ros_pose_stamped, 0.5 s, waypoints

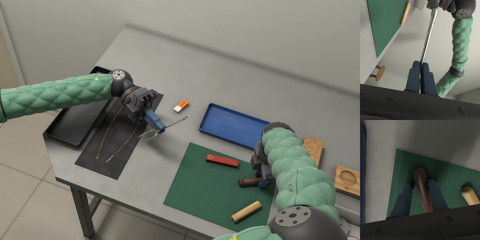R 694 -763 21, 1 -3 -100, -96 -29 0, 31. L 729 -439 135, -65 -76 -5, 9 -14 99, 5. Camera 55 -527 1018, 63 3 -78, 16 -98 9
right_pose: {position: {x: 0.6937, y: -0.7626, z: 0.0210}, orientation: {x: 0.803, y: -0.595, z: 0.014, w: 0.010}}
right_gripper: {position: 0.0314}
left_pose: {position: {x: 0.7287, y: -0.4386, z: 0.1350}, orientation: {x: 0.700, y: -0.195, z: -0.288, w: 0.624}}
left_gripper: {position: 0.0046}

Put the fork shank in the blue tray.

right_pose: {position: {x: 0.6970, y: -0.7263, z: 0.0766}, orientation: {x: 0.821, y: -0.567, z: 0.028, w: -0.062}}
left_pose: {position: {x: 0.7282, y: -0.4377, z: 0.1354}, orientation: {x: 0.701, y: -0.197, z: -0.287, w: 0.622}}
left_gripper: {position: 0.0006}
